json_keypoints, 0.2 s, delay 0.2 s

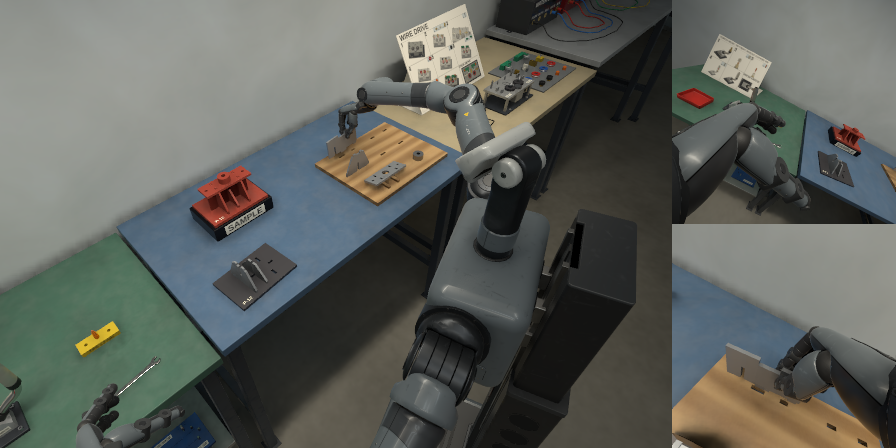R 641 -610 84, 9 23 -97, 94 -34 0, 0, tips 16 37 123, 24 53 125, 6 53 124, -13 41 58. L 459 483 307, 12 -85 -51, -98 -19 9, 96, tips 17 13 122, 29 -106 123, 6 -107 125, -18 -107 121. Base. Camera 49 585 954, 34 -62 -70, -90 -44 -4
{"right": {"points": [630.8, -637.7, 200.1, 632.0, -606.1, 83.8, 650.8, -613.0, 83.9], "thumb": [16.4, 37.4, 123.1], "index": [24.0, 53.1, 125.5], "middle": [5.6, 53.4, 123.9], "ring": [-13.4, 41.1, 57.7]}, "left": {"points": [444.5, 585.5, 367.9, 402.4, 471.8, 312.6, 515.7, 494.2, 301.9], "thumb": [16.9, 12.7, 122.0], "index": [29.1, -106.0, 123.5], "middle": [5.6, -106.9, 124.6], "ring": [-18.0, -107.0, 121.0]}, "base": [0.0, 0.0, 0.000]}

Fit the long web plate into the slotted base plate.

{"right": {"points": [630.9, -638.5, 204.7, 632.1, -606.0, 88.7, 650.9, -612.8, 88.7], "thumb": [22.7, 74.2, 102.7], "index": [22.1, 29.7, 114.2], "middle": [5.6, 36.0, 113.1], "ring": [-13.3, 41.3, 57.3]}, "left": {"points": [444.5, 586.2, 367.4, 402.3, 472.5, 312.2, 515.6, 494.8, 301.5]}}
